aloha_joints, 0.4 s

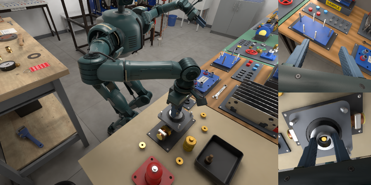R joints 109 60 -107 91 -80 89 50, 483 -356 898, 0 1 -100, -35 -94 -1, 31. L joints 123 92 -99 128 -111 64 40, 464 381 1047, 84 0 -55, 0 -100 -1, 60. Torso joints 281. Base. Camera 503 -777 1354, -31 67 -67, 90 43 1
[2.138, 1.613, -1.724, 2.237, -1.942, 1.119, 0.706, 0.55, 1.905, 1.056, -1.872, 1.596, -1.399, 1.553, 0.867, 0.28, 0.281, 0.000, 0.000, 0.000]

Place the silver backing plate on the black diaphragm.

[2.138, 1.612, -1.724, 2.236, -1.943, 1.119, 0.707, 0.55, 1.869, 1.059, -1.880, 1.602, -1.418, 1.513, 0.869, 0.01, 0.281, 0.000, 0.000, 0.000]
